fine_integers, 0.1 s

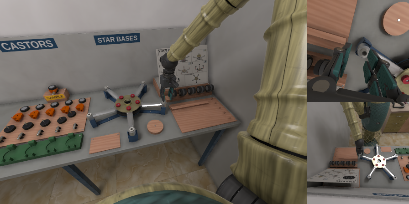R 649 -355 134, 1 -1 -100, 17 99 -1, 39. Base. Head -24 42. Camera 126 -33 624, 68 -30 -66, -40 -91 0
64902,-35541,13364,2688,31204,-108,3857,0,0,0,-4169,7251

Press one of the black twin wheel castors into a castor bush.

65411,-40252,14472,2702,31217,-86,5435,12,0,7,-4147,7251
